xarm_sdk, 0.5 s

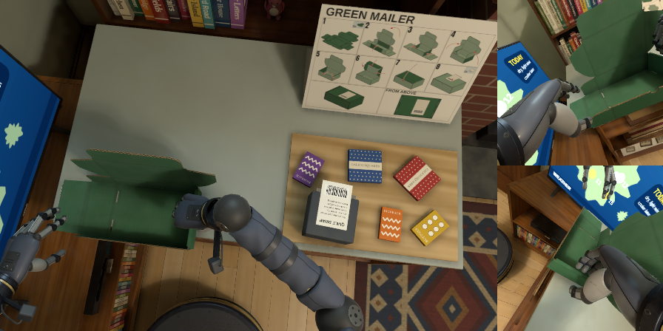R 505 6 264, 0 -8 -100, 4 100 -8, 37, tips 15 21 124, 22 73 125, 4 73 126, -12 74 122, -28 75 109. L 421 317 288, 27 -25 -93, -96 -5 -27, 73, tips 21 -25 124, 21 -104 125, 5 -122 120, -12 -107 122, -28 -103 103. Base. Camera 431 -127 1214, 24 3 -97, 11 -99 0
right.set_servo_cartesian([504.9, 6.1, 263.5, -175.6, 0.2, 178.0])
right.set_gripper_position(327)
right.move_thumb(15.1, 21.0, 124.4)
right.move_index(21.5, 72.7, 125.3)
right.move_middle(3.7, 73.1, 125.6)
right.move_ring(-12.2, 73.5, 121.5)
right.move_little(-27.8, 75.4, 109.4)
left.set_servo_cartesian([421.2, 316.5, 287.9, -163.8, -14.5, -91.4])
left.set_gripper_position(648)
left.move_thumb(20.6, -24.9, 124.0)
left.move_index(20.9, -104.2, 124.7)
left.move_middle(5.0, -122.1, 120.0)
left.move_ring(-12.5, -106.6, 121.9)
left.move_little(-27.7, -102.7, 102.5)
base.move(0.0, 0.0, 0.0)

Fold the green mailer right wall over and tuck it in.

right.set_servo_cartesian([505.2, 4.9, 246.2, -175.6, 0.2, 178.0])
right.set_gripper_position(326)
right.move_thumb(15.2, 20.8, 124.4)
right.move_index(21.5, 72.8, 125.3)
right.move_middle(3.8, 73.2, 125.6)
right.move_ring(-12.2, 73.6, 121.5)
right.move_little(-27.8, 76.1, 109.4)
left.set_servo_cartesian([421.2, 316.5, 287.8, -163.9, -14.5, -91.4])
left.set_gripper_position(650)
left.move_thumb(20.6, -25.0, 124.0)
left.move_index(20.9, -104.4, 124.9)
left.move_middle(5.1, -122.1, 120.0)
